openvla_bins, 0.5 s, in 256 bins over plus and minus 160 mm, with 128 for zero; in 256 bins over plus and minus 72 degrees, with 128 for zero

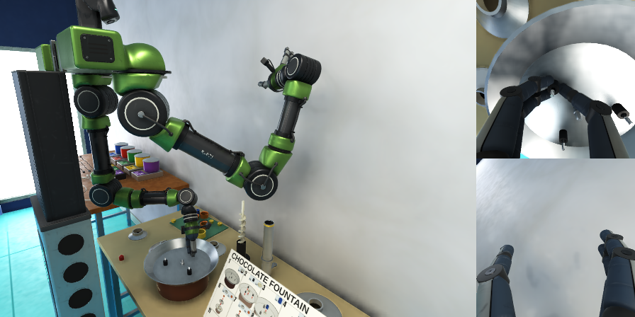R 133 -325 957, -2 -55 84, 64 -65 -41, 126, tips 0 -75 146, 12 74 147, -12 74 147. L -195 398 1128, -3 94 35, 33 34 -88, 6, tips 0 11 145, 12 -11 146, -12 -11 146. Base. Camera 810, 2 -96 -28

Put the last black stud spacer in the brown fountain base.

128 128 128 128 128 128 255 128 128 128 128 128 128 128 128 128 128 123 126 128 128 128 38 128 143 131 128 113 130 128 114 130 128 128 128
